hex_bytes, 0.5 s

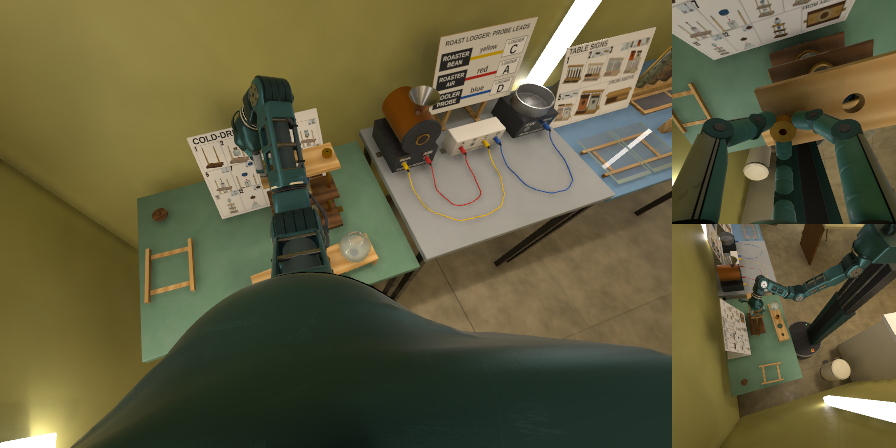R -185 602 499, 0 100 0, 90 0 -44, 23, tips 0 -19 152, 16 9 152, -18 11 152. Base. Camera 1661, 0 88 47, 100 0 0

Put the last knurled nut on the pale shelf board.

7FD803854800800800DAE8007AC82285D8358287A4842825800800800
